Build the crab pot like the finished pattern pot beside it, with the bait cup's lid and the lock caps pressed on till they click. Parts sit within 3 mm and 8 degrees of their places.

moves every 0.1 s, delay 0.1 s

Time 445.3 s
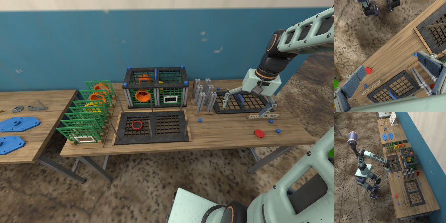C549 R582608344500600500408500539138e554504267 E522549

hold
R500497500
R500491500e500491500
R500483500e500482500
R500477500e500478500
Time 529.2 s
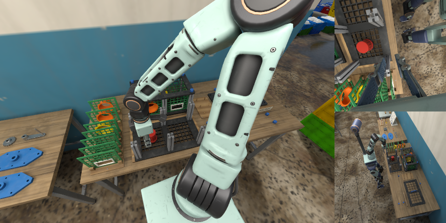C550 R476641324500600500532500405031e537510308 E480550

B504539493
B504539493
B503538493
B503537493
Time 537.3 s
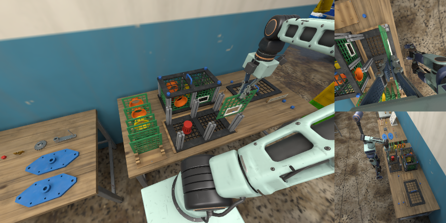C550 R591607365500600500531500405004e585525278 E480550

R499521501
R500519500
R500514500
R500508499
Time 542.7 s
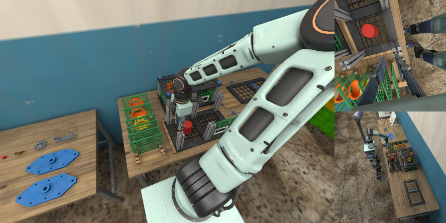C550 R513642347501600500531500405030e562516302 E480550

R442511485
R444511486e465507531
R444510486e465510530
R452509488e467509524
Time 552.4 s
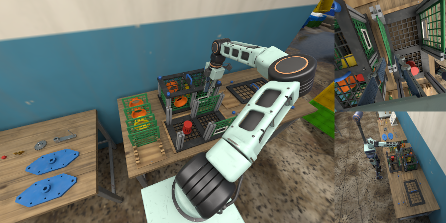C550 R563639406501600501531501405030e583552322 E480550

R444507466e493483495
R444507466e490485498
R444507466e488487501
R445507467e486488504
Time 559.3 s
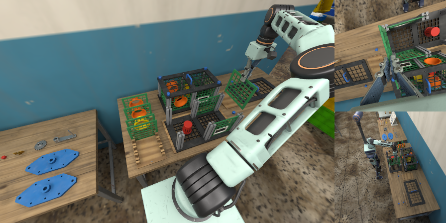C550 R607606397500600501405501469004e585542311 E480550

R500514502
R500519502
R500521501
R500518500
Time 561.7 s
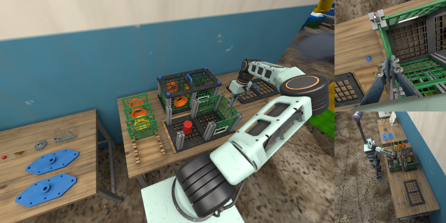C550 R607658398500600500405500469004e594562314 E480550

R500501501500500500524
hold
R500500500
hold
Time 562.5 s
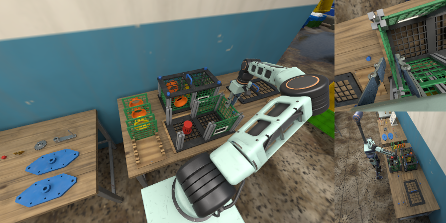C550 R607658398500600500405500469030e594562314 E480550

R498475499500499500500
R484470495500495500500
R468473492500490500500
R454485488499486500500e496479489
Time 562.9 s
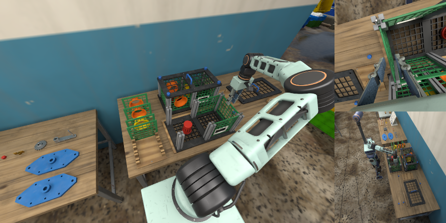C550 R603649397500600501406501466030e593556312 E480550

R446497485499483501500e497484491
R442502484499481501500e495485494
R442502484500481500500e493487498
R440502484500481501500e492489501
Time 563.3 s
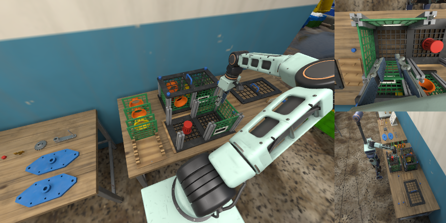C550 R581646391501600500417501444030e590547308 E480550

R441502484499482501500e491491504
R441503485499482501500e490493508
R441503484499481501500e489494510
R442502484500481501500e487495512
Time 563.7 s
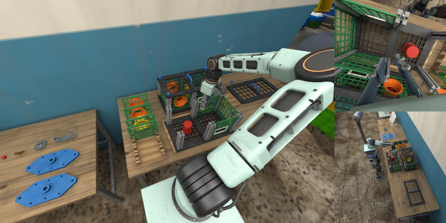C550 R555647384501600500436501423030e586542310 E480550

R443502485500482501500e486497515
R441502485500482501500e484498518
R441502484499482501500e481500521
R441502484499481501500e479501522
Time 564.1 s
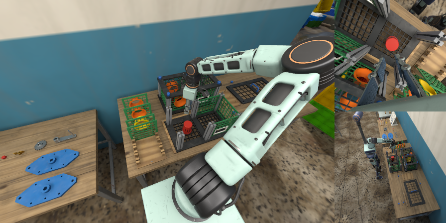C550 R529648378500600501461501408030e580540317 E480550

R443503484500481500500e477503524
R442503484500482500500e474504525
R442502484500482501500e470505525
R441502485500482501500e468506525
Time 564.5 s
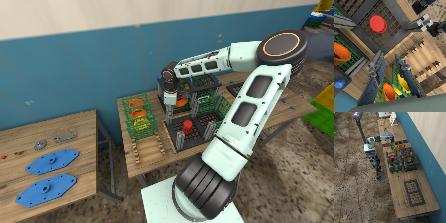C550 R503649371501600500488501401030e569541328 E480550

R442502485500482501500e465508525
R444502485500482501500e463509524
R448502486500483501500e464509521
R459502488500487501500e470508515
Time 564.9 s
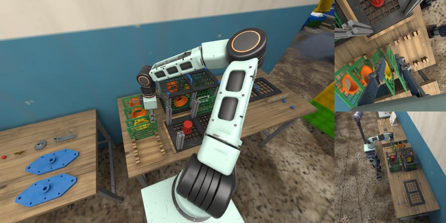C550 R477650365500600501517501401030e553544339 E480550

R472501492500491501500
R486500496
hold
R501500501500500500500
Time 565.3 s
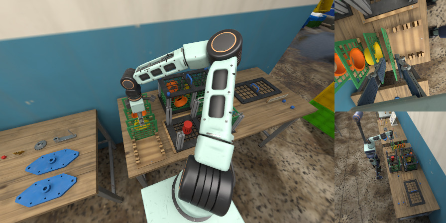C550 R463650361500600501531501405030e543546344 E480550

hold
R500501500500500500490
R500508500
R500515500
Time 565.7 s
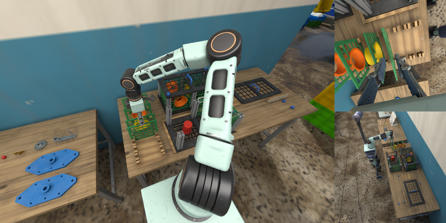C550 R463650361500600501531501405030e543546344 E480550

R499518500
R500518500
R500514500
R500509500e501508504
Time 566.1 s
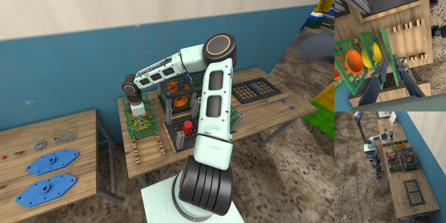C550 R463658361500600500531500405020e541549346 E480550

R500504500e502505502
hold
hold
R500499500500500500480
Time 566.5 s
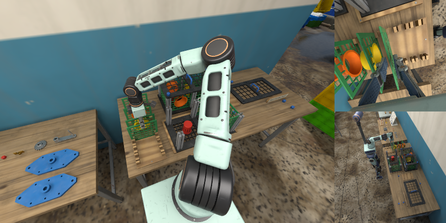C550 R463660361500600500531501405020e541551347 E480550

R500500500
hold
hold
hold
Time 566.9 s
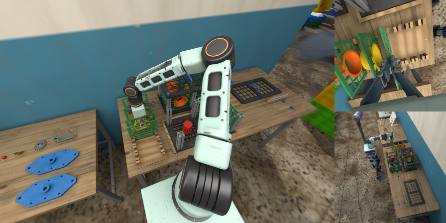C550 R463660361500600500531501405005e541551347 E480550

hold
hold
hold
R500487500
R500473500
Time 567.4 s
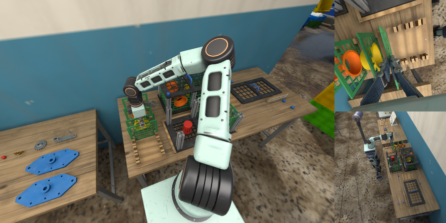C550 R463660361500600500531501405004e541551347 E480550

R501458500e508481488
R502448501500502500500e511478484
R505442501499505500500e512474480
R510442500499509500500e513473477
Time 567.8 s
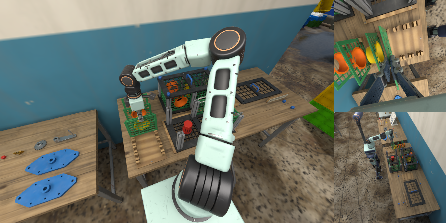C550 R464643361499600501530501405004e545543341 E480550

R518445501500517500500e516472473
R527449503500525499500e519471468
R535459504499532499500e520473465
R539471504499536500500e520476464
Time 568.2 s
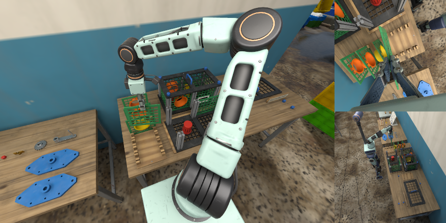C550 R471619362499600501505501400004e552530329 E480550

R541481504500538500500e518479464
R542488504500539499500e514482466
R541493504499539499500
R541495505499538500500
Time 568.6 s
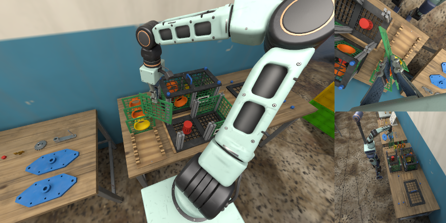C550 R489609363499600501451500413004e560521313 E480550

R540495505500537500500
R537495503500534499500e502488473
R529496502500527499500e500492481
R520497502500518499500
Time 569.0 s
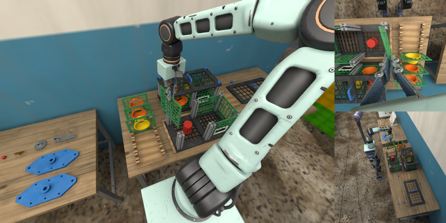C550 R506607365499600500412500453004e562515300 E480550

R510498502500509499500
hold
R500500500
R500500500500500500500
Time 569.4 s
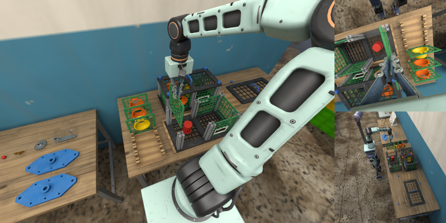C550 R512606365500600500405500469004e561513296 E480550

R500501500
R500507500
R499514500
R499519500
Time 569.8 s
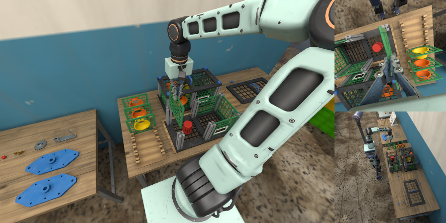C550 R512609365500600500405500469004e561513297 E480550

R500520500
R500518500
R500514500
hold
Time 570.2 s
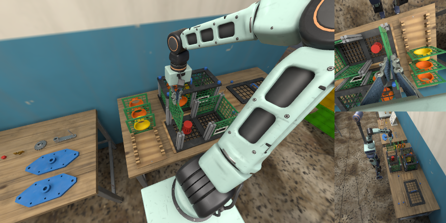C550 R512617365500600500405500469004e561514300 E480550

R500502500
hold
hold
R500514500e504505507
R500529500e504509515
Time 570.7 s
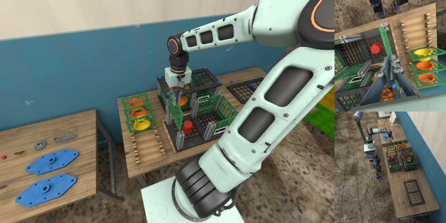C550 R512618365500600500405500469004e562515301 E480550

R500542501e503513521
R500549500e502516525
R500552500e500518528
R500552500e499520529
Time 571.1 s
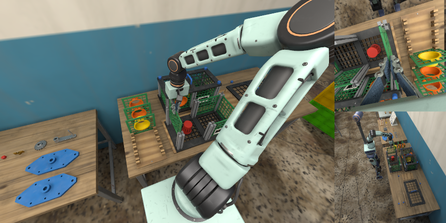C550 R512638365500600500405500469004e563521310 E480550

R500545500e498518525
R500534500e498515520
R499522500
R500513500
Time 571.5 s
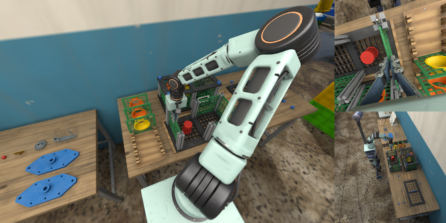C550 R512657365500600500405500469004e563529321 E480550

R500506500
hold
hold
R500500500
hold
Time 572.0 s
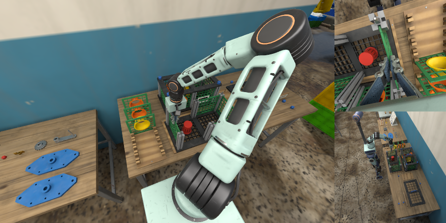C550 R512659365500600500405500469004e562530323 E480550

hold
hold
R500500500500500500524
hold
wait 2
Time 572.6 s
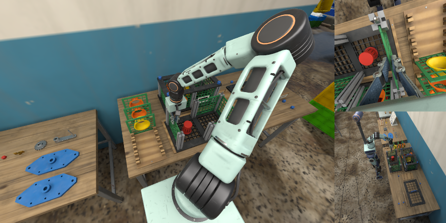C550 R512659365500600500405500469017e563530323 E480550

hold
hold
R500495500
R500483500
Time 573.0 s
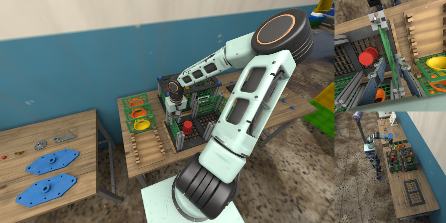C550 R512658365500600500405500469030e563530323 E480550

R495474501500495500500
R482472502500484500500
R468478505500473500500e495504508
R459491506500465500500e491515522
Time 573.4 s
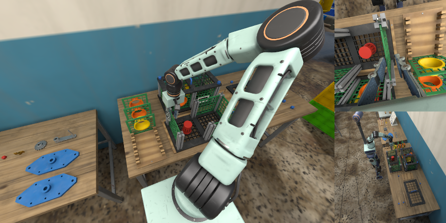C550 R506648366500600501411500454030e562527319 E480550

R454502507499461500500e486522531
R453506507500460500500e481524533
R453505506500460500500e479524531
R454504506500460500500e476524529
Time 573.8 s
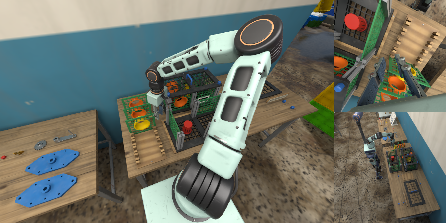C550 R486648369500600500452500412030e556535331 E480550

R454505507501461500500e474523526
R454505507501461501500e472523523
R459504505500465501500e474521519
R469503504500473501500e479516513
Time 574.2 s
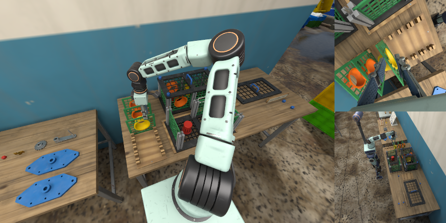C550 R466650373500600500510500400030e545545343 E480550

R480502503501483501500e486510508
R492501501501493500500
hold
R501500500500500501500
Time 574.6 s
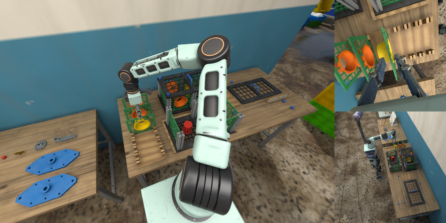C550 R459651374500600500531500405030e538551348 E480550

hold
R500500500500500500500
R499503500500500500490
R499510500
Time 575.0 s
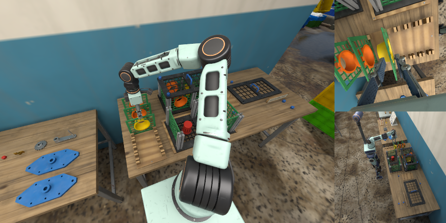C550 R459651374499600500531501405030e538551348 E480550

R500516500
R500518500
R500517500
R500513500
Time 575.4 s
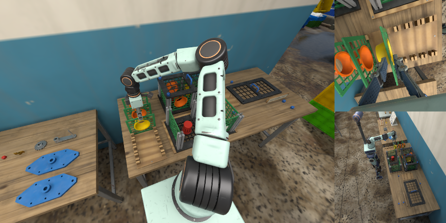C550 R459658374499600500531500405020e537553349 E480550

R501508500
R500503500
hold
R500500500500500500480
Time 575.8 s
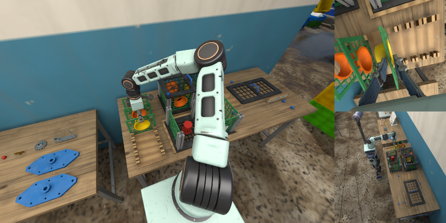C550 R459661374499600500531500405020e537555350 E480550

R500500500
hold
hold
hold
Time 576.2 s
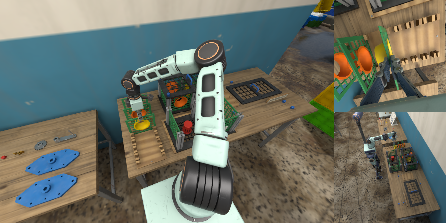C550 R459661374499600500531500405005e537555350 E480550

hold
hold
hold
R500486500e503495497
R500470500e505487493
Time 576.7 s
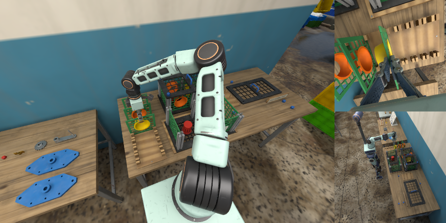C550 R459660373499600500531500405004e537555350 E480550

R502454500500501500500e507478489
R505444501500503500500e509473485
R511440501500505500500e513471481
R518441501500508499500e516472478
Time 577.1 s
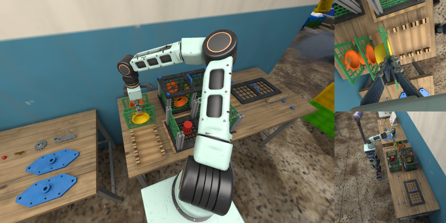C550 R461639374499600501528501404004e540546345 E480550

R527444503500512499500e521472475
R536451503500516500500e525474472
R546460504499520500500e529476469
R553469505499523500500e529480467
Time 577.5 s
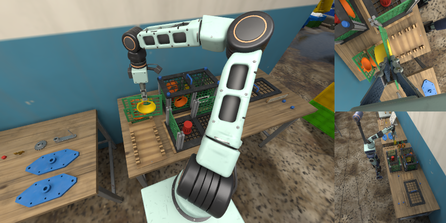C550 R474615375499600501508501400004e549534333 E480550

R558478506500526499500e530483466
R560487505500527499500e528487467
R561494506500528499500e525489468
R563498506500529499500e522492469
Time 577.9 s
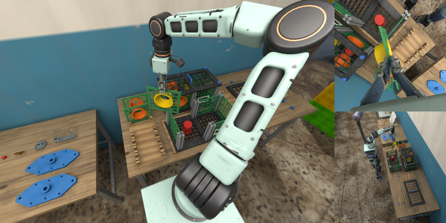C550 R500607377499600501469501405004e563526318 E480550

R562499506500528499500
R563499506500528500500
R562499506500528500500e514497477
R562500506500528499500e512499481
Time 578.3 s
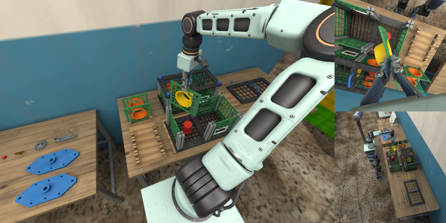C550 R527606379499600501431501427004e571523304 E480550

R561500506500527499500e509499484
R557500505500526499500e507499488
R546499504500521499500e505500492
R531500503500514499500
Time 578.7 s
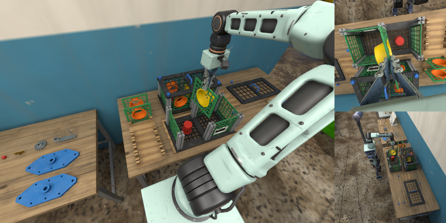C550 R553607381500600501408500461004e576523297 E480550

R515500502500507499500
hold
hold
hold
